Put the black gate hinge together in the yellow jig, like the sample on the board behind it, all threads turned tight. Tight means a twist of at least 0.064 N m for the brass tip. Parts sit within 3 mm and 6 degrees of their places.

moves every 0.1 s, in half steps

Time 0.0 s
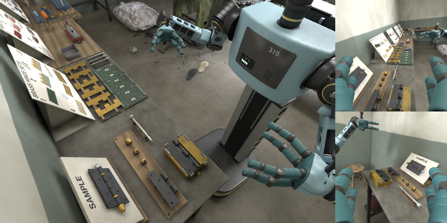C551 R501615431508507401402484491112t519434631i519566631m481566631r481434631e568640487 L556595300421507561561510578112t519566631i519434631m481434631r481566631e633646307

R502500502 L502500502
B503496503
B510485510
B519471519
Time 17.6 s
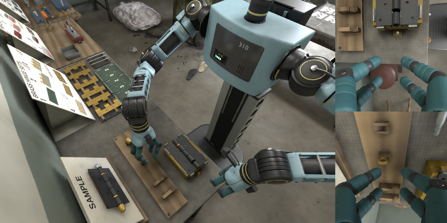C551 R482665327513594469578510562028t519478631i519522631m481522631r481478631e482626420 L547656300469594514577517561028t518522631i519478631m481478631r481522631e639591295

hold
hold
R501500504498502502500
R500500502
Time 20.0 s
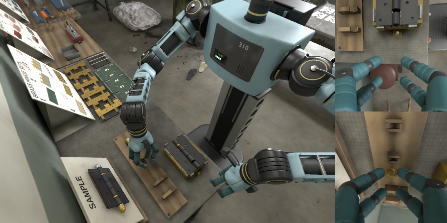C551 R482666323512594467577512562017t519483632i519516632m481515631r481485631e483626417 L547656300469594514577517561028t518522631i519478631m481478631r481522631e639591295

R594468497505500495500t500502499i500497499
R614472495505500493500
R628478495505500493500
R636484494506500490500
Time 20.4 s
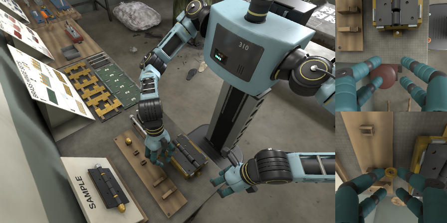C551 R499661322514594469578508562016t519484631i519516632m481515631r481485631e487627414 L547656300469594514577517561028t518522631i519478631m481478631r481522631e639591295

R634494496506500490500
R628500495506500490500
R616508496505500493500t500502499i500497498e548518469
R600510496505500495500
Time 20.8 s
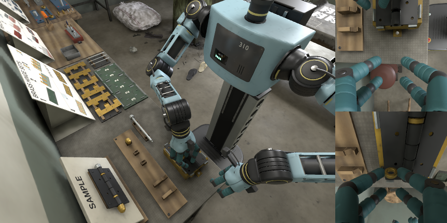C551 R522661322518594473578502562016t519484631i519516631m481515631r481485631e494629409 L547656300469594514577517561028t518522631i519478631m481478631r481522631e639591295

R565508497i500496498
R533504501t500502500i500496499
R511500504500498498500
Rt500503499i500496499m500497499r500503499
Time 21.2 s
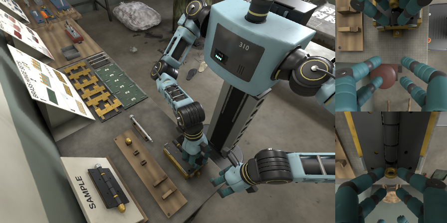C551 R530662321520595474578501562016t519484631i519516631m481515631r481485631e498631406 L547656300469594514577517561028t518522631i519478631m481478631r481522631e639591295

Rt500506497i500492497m500492497r500508497
Rt500506498
Rt500504499
Ri500493498m500498500r500502500
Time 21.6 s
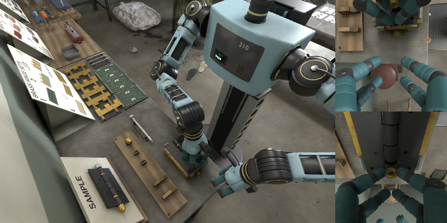C551 R530662321520595474578500563015t519485631i519516631m481508628r481492628e498631406 L547656300469594514577517561028t518522631i519478631m481478631r481522631e639591295

R498500502i500494498m500500501r500500501
Rt500503499i500495499m500502501r500498501
Rt500502499i500496499m500503501r500497501
R499498504i500497499m500504501r500496501
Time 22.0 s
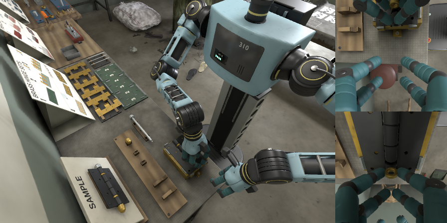C551 R530662321520595474578500563016t519484631i519516631m481509629r481491629e498631406 L547656300469594514577517561028t518522631i519478631m481478631r481522631e639591295

Rt500501500i500498499
Rm500503501r500497501
Rt500502499i500495498m500499500r500501500
R500504502t500503499
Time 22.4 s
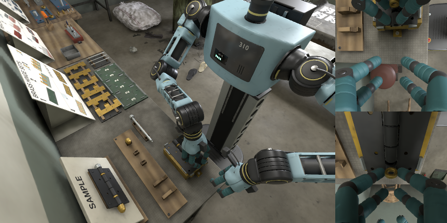C551 R530662321520595474578500563016t519484631i519516631m481512630r481488630e498631407 L547656300469594514577517561028t518522631i519478631m481478631r481522631e639591295

R502510502500502502500
R502516502502502502500t500503499
R502514502i500495499
R500514502
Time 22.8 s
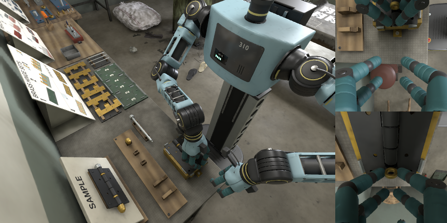C551 R530665321519595475578500562016t519484631i519516631m481511630r481489630e498631406 L547656300469594514577517561028t518522631i519478631m481478631r481522631e639591295

R500512502
R498510502t500501500i500498499
Rt500499500i500500499
Rt500498500i500502500m500502500r500498500
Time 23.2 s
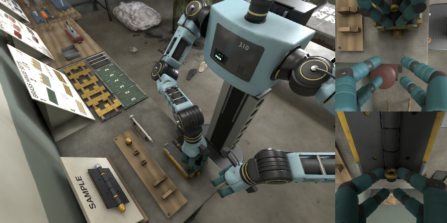C551 R530667321519595475579500562017t519484631i519517631m481511630r481489630e498632407 L547656300469594514577517561028t518522631i519478631m481478631r481522631e639591295

R501500504t500496500i500504500m500505500r500495500
Rt500495500i500506500m500509501r500491501
Ri500504500m500508501r500492501
Rt500498500m500506501r500494501
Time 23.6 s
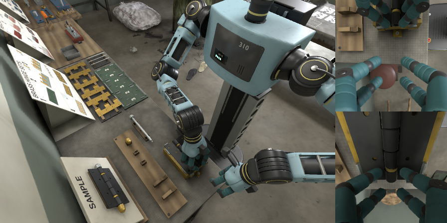C551 R530667321519595475578500562027t519479631i519521631m481518630r481482630e498632407 L547656300469594514577517561028t518522631i519478631m481478631r481522631e639591295

Rm500504500r500496500
Rm500503500r500497500
hold
hold
R500482502
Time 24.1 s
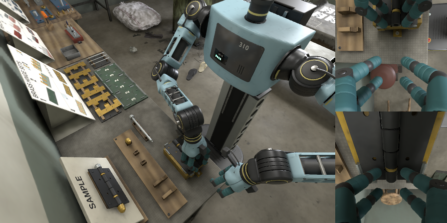C551 R530667321519595475578500562028t519478631i519522631m481522631r481478631e498632407 L547656300469594514577517561028t518522631i519478631m481478631r481522631e639591295

R497468505t500503500i500497500m500497500r500503500 L497498505
R479464523499500506500t500506499i500491498m500491498r500509498 L473500518
R455470545500500510500t500503500i500497500m500497500r500503500 L446500533
R435476564501502514500t500507498i500489497m500489497r500511497 L422502546498500498500
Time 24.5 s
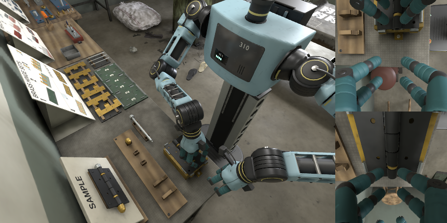C551 R528662323518595475578502562019t519482630i519517630m481517630r481483630e496631408 L545656301469594514577517561028t518522631i519478631m481478631r481522631e636593294

R422480573502502516500t500499501i500501501m500502501r500498501 L410500553
R414482581502502518500t500498501i500503501 L403500559
R407484589502502520500 L397500560
R401488596503502522500 L388500567498498500500
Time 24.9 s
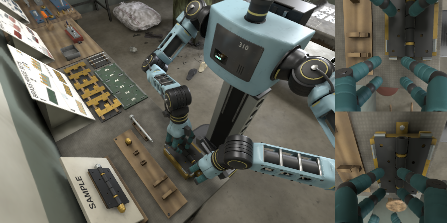C551 R512659337507597475579510561019t519482631i519517631m481518630r481482630e486631419 L527657311470594514578516561028t518522631i519477631m481478631r481522631e619603289

R396494602503502524500e454494595 L381502570498498498500
R393502604504502526500e460492602 L374504576
R393510604504502526500 L372508576
R394518602503502524500 L372512576498500500500
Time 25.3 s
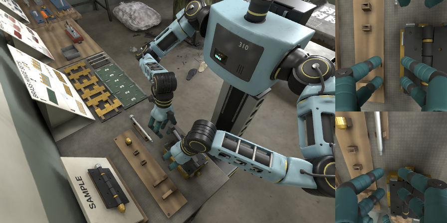C551 R494658353493597476577521560020t519482631i519518631m481518631r481482631e479629436 L506658322471595513577515562028t518522631i519477631m481478631r481522631e594611291

R399524597503502524500 L375516574
R407530589503502522500 L379520571496500501500
R416536581502502520500 L386526567
R423540575504502518500 L395532561
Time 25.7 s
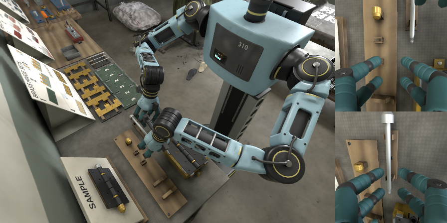C551 R477663368480595477575530559020t519482631i519518631m481518631r481482631e475626455 L484661334472595512578515561028t518522631i519477631m481478631r481522631e571613300

R433540567504502516500 L404536557498498500500
R455528545 L413538551
L422538544
L447528530
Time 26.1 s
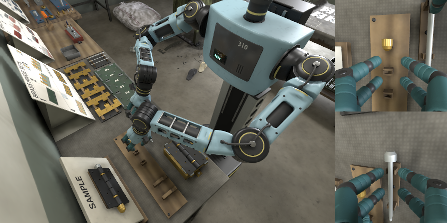C551 R467669377474594478573534559020t519482631i519518631m481518631r481482631e476623465 L470667342473596511577515562028t518522631i519477631m481478631r481522631e556613313

R502498502500500502500
R504498499
hold
hold
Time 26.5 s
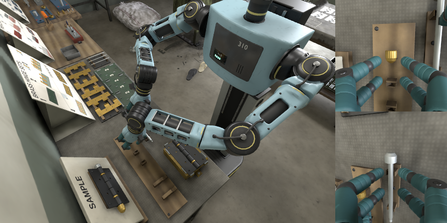C551 R467669377473594478573534559020t519482631i519518631m481518631r481482631e476623465 L465669345472596511577515562028t518522631i519477631m481478631r481522631e553613317

hold
hold
hold
R503498497 L503498495
hold
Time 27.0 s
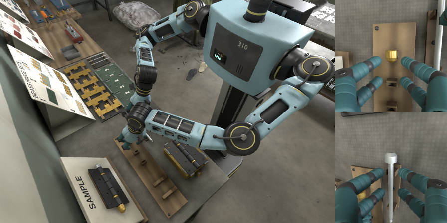C551 R467669377473594478573534559020t519482631i519518631m481518631r481482631e476623465 L465669345472595511577516562028t518522631i519477631m481478631r481522631e553614316

hold
hold
L504500499
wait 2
R499516496 L498516502
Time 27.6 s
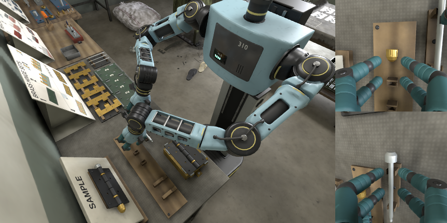C551 R467669377473594478573534559020t519482631i519518631m481518631r481482631e476623465 L465670344472595511577516562028t518522631i519477631m481478631r481522631e554614316

R494532493500502500500 L495532505
R492538492 L494540508
R492532494t500505500i500496500m500496500r500504500 L493534506t500496500i500505500m500504500r500496500
R497520495 L497520503
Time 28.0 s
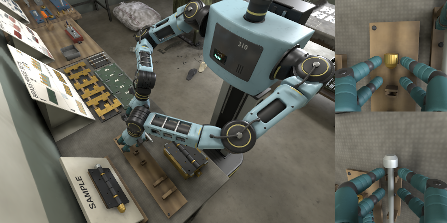C551 R465675375473594479573534559017t519484631i519517631m481517631r481483631e476625464 L463676345472596511577515562025t518520631i519479631m481480631r481521631e552615319

Rt500505500i500496500m500496500r500504500 Lt500496500i500505500m500504500r500496500
Rt500505500i500496500m500496500r500504500 Lt500496500i500504500m500504500r500496500
Rt500505500i500496500m500496500r500504500 Lt500497499i500507497m500506498r500494498
Rt500500499i500496500m500496500r500504500 Lt500496499i500509497m500507498r500494498
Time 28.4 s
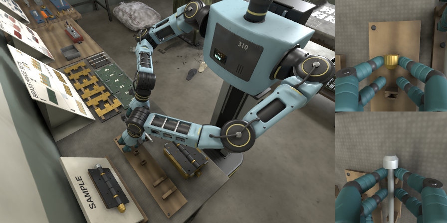C551 R465676375473594479573534559008t519488632i519512631m481512631r481487631e477625463 L463676345472595511577516562018t518518631i519483631m481485630r481515630e552616320

Rt500499499i500496500m500496500r500504500 Lt500495498i500510497m500507498r500493498
Rt500503499i500499500m500499500r500501500 Lt500494498i500510497m500506498r500494498
Rt500513496i500487494m500487494r500514494 Lt500493498i500511496m500505498r500495498
Rt500521490i500474485m500474485r500527484 Lt500492498i500512496m500505498r500495498
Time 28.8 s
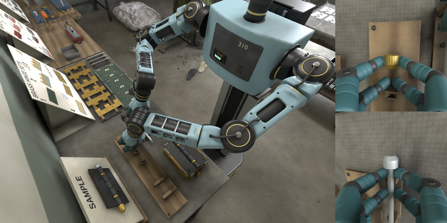C551 R465676375473594479573534559005t519490631i519510631m481510631r481489631e477625463 L463676345472595511577516562017t518517630i519484631m481492628r481509628e552616320

Rt500525485i500466476m500467477r500534476 Lt500491497i500514495m500505498r500495498
Rt500524486i500467477r500533478 Lt500491497i500515494m500505498r500495498
Li500513495m500502499r500498499
Lt500494499i500509497m500498501r500502501
Lt500495498
Li500508497m500498501r500502501
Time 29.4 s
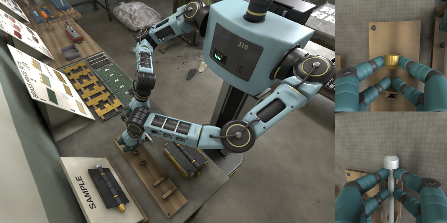C551 R465676375473594479573534559003t519491630i519510630m481510630r481490630e477625463 L463676345472595511577516562017t518517631i519484631m481493628r481508627e552616320

R502498502 Lt500494498i500510497r500500501
R502494502 L504492499t500495499i500508498m500498501r500502501
R502486502 L504480499m500499500r500501500
R502476502 L502460500
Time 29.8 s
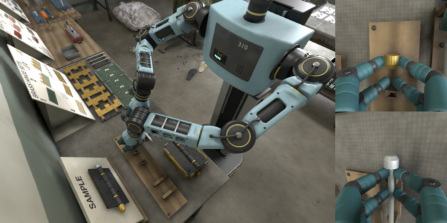C551 R465675375473594479573534559003t519491630i519510630m481510630r481490630e476625463 L463676345472595511577516562017t518517631i519484631m481491629r481510629e552615319

R504470501 L508444498r500501500
R515474501 L531444485503500497500t500496499m500499501
R525482501 L560456468506500492500t500495499i500509497m500500501
R535488502 L584468454508500490500i500510497m500501500r500499500
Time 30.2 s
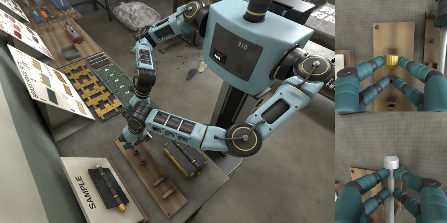C551 R466671376473594479574534559003t519491630i519510630m481510630r481490630e476624463 L465668344473596511577515562017t518517631i519484631m481490629r481510628e555613314

R541492501 L599474447509500488500t500494498i500510496m500503499r500498499
R546494504 L610476442511500487500m500502499
R548496505 L619476438513500485500r500499500
R548498505 L628476432512502483500
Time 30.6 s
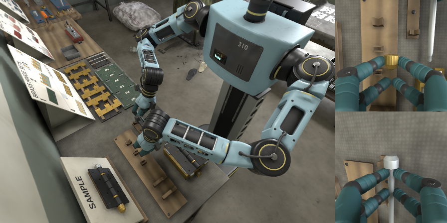C551 R472670376473594479573534559003t519491630i519510630m481510630r481490630e477625463 L482663336478596517578507563016t518516631i519484631m481492628r481509628e569613301

R550500505 L635478428514502480500t500495498i500509497m500499500r500501501
R548502503t500522488i500467477 L639484425514502480500
R546502504 L639490425514500480500i500508497m500498500
R540502503 L635496428514500480500i500509497m500499500
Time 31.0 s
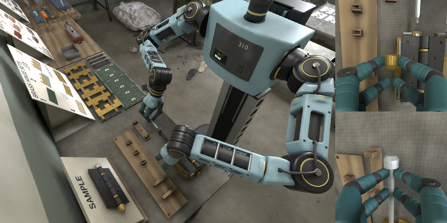C551 R481671377473594479573534559003t519491630i519510630m481510630r481490630e478627462 L507660322489596525578493562016t518516630i519484631m481491628r481509629e588611292

R536504504 L628502432512500481500i500511496m500501499r500499499
R524502505 L619508438512500483500t500494498i500512496m500503499r500497499
L610514442511500483500t500493498i500513495m500504499
L601518446511500485500i500514495r500497499
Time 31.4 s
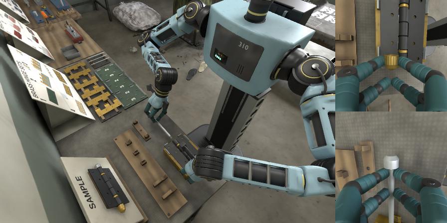C551 R486671377473594479573534559003t519491630i519510630m481510630r481490630e478628462 L526660313496595531577483562016t518516630i519484631m481493628r481508628e606608289

L590520453509502488500i500513495
L563514469506502490500t500494498i500512496m500501500r500499500
Lt500495498i500510496m500499500r500501500
Li500509497m500498501
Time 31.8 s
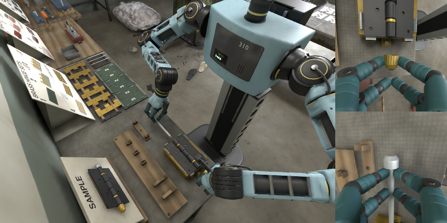C551 R486671377473594479573534559003t519491630i519510630m481510630r481490630e478628462 L540663306503593536576475560016t518516630i519484631m481493628r481508628e615606289

Lt500496499m500498501r500502501
Lm500499500r500501500
Lt500494498i500510496m500501499r500499499
Lr500499499
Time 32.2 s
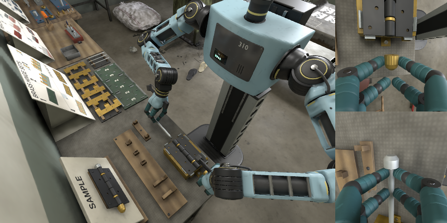C551 R486671377473594479573534559003t519491630i519510630m481510630r481490630e478628462 L540664306504593536576474560016t518517631i519484631m481492628r481509628e615606289

Lr500499500
L501498504t500493498i500512496m500502500r500498500
R501500504 Li500513495m500503499r500497499
hold
Li500512495m500501499r500499499
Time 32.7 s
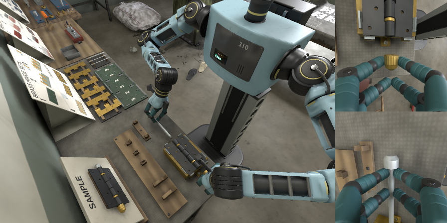C551 R486671377473594479573534559003t519491630i519510630m481510630r481490630e478628462 L540664306504593536576474560016t518516630i519484631m481493628r481507628e615606289

Lt500494498i500511496m500499500
Lt500495498i500510496r500501500
hold
R503498497 L500500502502498498500t500494498i500511496m500501500
R508500488 L500504502507498494500t500493498i500513495m500503499r500498499
R514500480 L500508502510500490500t500492498i500514495m500504499r500496499
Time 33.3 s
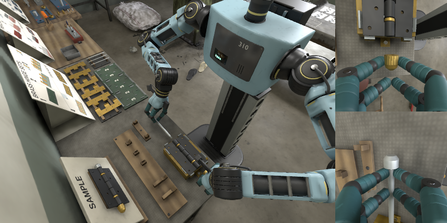C551 R486671377473594479573534559003t519491630i519510630m481510630r481490630e479629461 L540664306505593537575472560016t518516630i519484631m481493628r481508628e614606289

R519500475 L502512502513500485500
R520500473 L502512502512500483500m500502499r500497499
R524498472 L502512502514500482500t500494498i500512496m500500499r500499500
R526498469e512522460 L503512503516500480500t500495498i500510496m500498500r500502500
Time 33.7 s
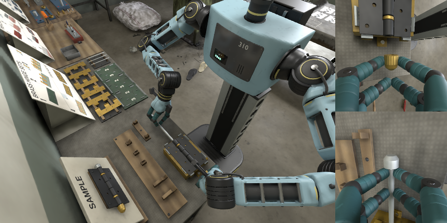C551 R489672373473594479573534559003t519491630i519510630m481510630r481490630e479631455 L541666306512589543572462558016t518516631i519484631m481494628r481507628e609609289

R528498469 L503514503516498478500t500496499i500508497m500497501r500503501
R527500467 L501516504517498476500t500497499i500507497m500497501r500503501
R529500467 L500516502517500476500t500496499i500509497m500499501r500501501
R531498464t500521489i500466476m500467477 L500516502517500478500t500495498i500510496m500501500r500499500
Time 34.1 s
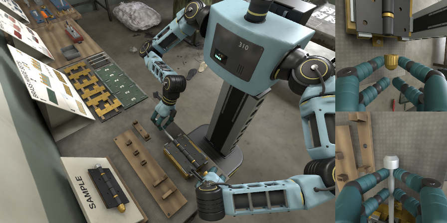C551 R494672366473594479573534559003t519491630i519510630m481510630r481490630e481634448 L541669306524581554565445553016t518516631i519484631m481491628r481510629e602612290

R531498464 L501516504516500478500t500494498i500512496m500503499r500497499
R531498464 L503516503514500478500t500493498m500503499
R531498464 L503514503512502481500t500494498
R529498467 L500512502511502483500i500511496
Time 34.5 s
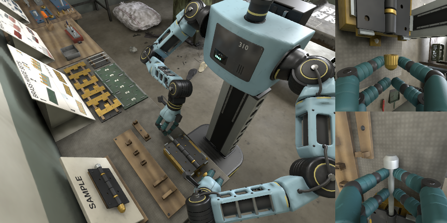C551 R499672361473594479573534559003t519491630i519510630m481510630r481490630e484636440 L541671307533573560558434548016t518516631i519484631m481493628r481508628e595615292

R526498469 L501512504511502483500t500495499i500510497m500499501r500501501
R519500477t500511495i500481490m500482491r500518491 L501508504507500486500i500509497m500498501
R511498487498498498500t500501500i500501500m500499500r500501500 Lt500496499r500502501
R504498499490496494500t500498500i500502500m500502500r500498500 L500500502502500498500t500497499i500508498m500497501r500502501
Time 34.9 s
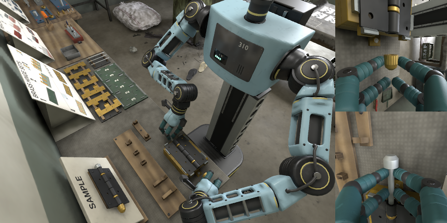C551 R503672355473594479573534559005t519490631i519511631m481511630r481490630e486637435 L541673307540565564552426543016t518516631i519484631m481492628r481509629e590616294

R499496506481492488500t500496500i500504500m500504500r500496500 Li500506498m500497501r500504501
R498496511470486478500t500490500i500508500m500508500r500491500 Lt500498499i500505498m500496501r500504501
R497494513460482470500t500490500i500509500m500509500r500491500 L501498504r500504501
R492492518453478464500t500494500i500506500m500506500 Lr500502500
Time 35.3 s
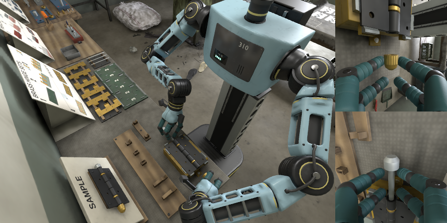C551 R503671356486592464573534559021t519481631i519518631m481518631r481482631e484637445 L542673307540565564552426543017t518517631i519483631m481488629r481513630e590616294

R485490526448476461500 Lt500495499i500510497m500503499r500497499
R483490533448476463500 Lt500492498i500514495m500508497r500491497
R479492535453480466500 Lt500491497i500516494m500509496r500490496
R482492529464486475500 Lt500492497i500514495m500506498r500494498
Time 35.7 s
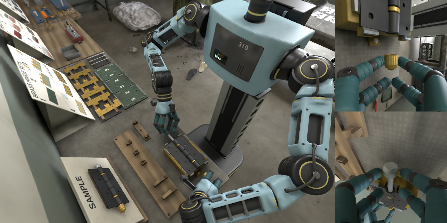C551 R501670360512579440573535559026t519479631i519521631m481520631r481479631e482631468 L541673307540565564552426543016t518516631i519484631m481493627r481507628e590616294

R486494518478492486500 Lt500494498i500511496m500500501r500501500
Lt500496499i500509497m500497502r500503501
Lt500497500i500507498m500496502r500504502
Lt500498499i500506498m500495501r500505501
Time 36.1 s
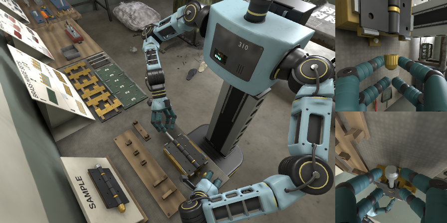C551 R499669362519572433573536558026t519479631i519521631m481521631r481479631e482627475 L541673307540565564552426543016t518516631i519484631m481491629r481509629e590616294

Lt500498499i500505498m500496501r500504501
Li500503499
R502500502 L502498502502500500500t500499500i500502499m500498501r500502501e496494499
R502502502498500498500t500504500i500496500m500496500r500504500 Lt500496498i500508497m500504499r500497499e495490497
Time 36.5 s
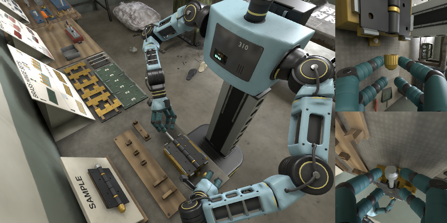C551 R499669362519572433573536558026t519479631i519521631m481521631r481479631e482627475 L541673307540565564552426543018t518517631i519483631m481488630r481513630e590616294

L502498500t500492497i500514495m500509497r500491497
R502500502t500504500i500496500m500496500 Lt500490496i500517493m500512495r500488495
Rt500504500i500496500m500496500r500504500 Lt500491497i500517493
Rt500501500i500499500m500500501r500499500 Li500516494r500495498
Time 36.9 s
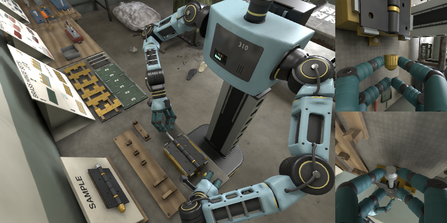C551 R499669362519571432573536558019t519483631i519518631m481516631r481483631e483627475 L542673307540565565552425542015t518516630i519484631m481494628r481507627e589615293

Rt500509496i500485494m500487495r500513495 Lt500493498i500514495m500504499r500496499
Rt500518492i500472486m500475487r500525488 Lm500503499r500497499
Rt500522489i500467481m500470482r500530483 Li500513495r500497499
Ri500467480m500479486 Lt500494498i500512496m500502499r500498499
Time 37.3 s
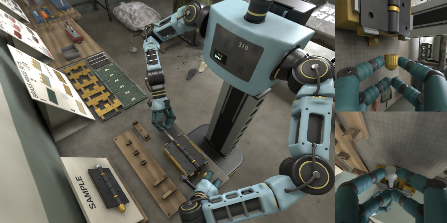C551 R500669362519571432573536558015t519485630i519516630m481505626r481495626e483627475 L542673307540565565552425542016t518516630i519484631m481494628r481507628e589615293

R507498496t500522489i500466479m500479486 Li500511497m500501500r500499500
R512498489r500521486 Lt500495499i500510497r500500501
R512498489 Lm500500499
Lt500496499i500509497m500499500r500501500e500516508
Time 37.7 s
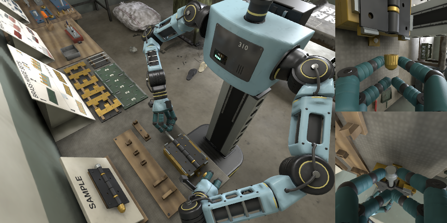C551 R501669360519571432573536558015t519485630i519516630m481505626r481495626e483628474 L542673307540565565552425542016t518516631i519484632m481493628r481508629e589615293

R505500497 Lt500497499i500507497m500498500r500502500
R513500487 L501498504t500498500i500506498m500497502r500503501e500520510
R523500474 Li500505498m500496501r500504501
R531500464 L497498507t500497499i500506498m500498501r500502501
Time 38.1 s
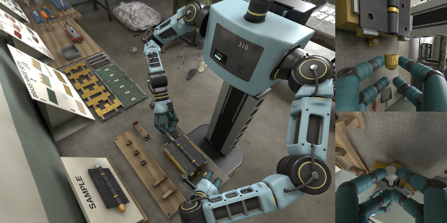C551 R502669358519571432573536558015t519485630i519516630m481505626r481495626e483630471 L541673307540565565552425542017t518517631i519484631m481491629r481510630e590618294

R534500459 L496500509t500497499i500505498
R534498461 L491498514t500498499m500499500r500501500
R529500465 L489498517
R523500474e511524469 L489498517
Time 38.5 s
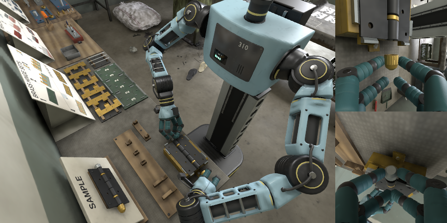C551 R508669351519571432573536558015t519485630i519516630m481505626r481495626e484635464 L540673309540564565552425542017t518517631i519484631m481489630r481512630e589618295

R516500482 L491498516t500495498i500508497m500503499r500497499
R510500491 L491498514t500493498i500511496m500506498r500494498
L492498512t500492497i500512495m500507497r500493497
L494500512t500493498i500513496
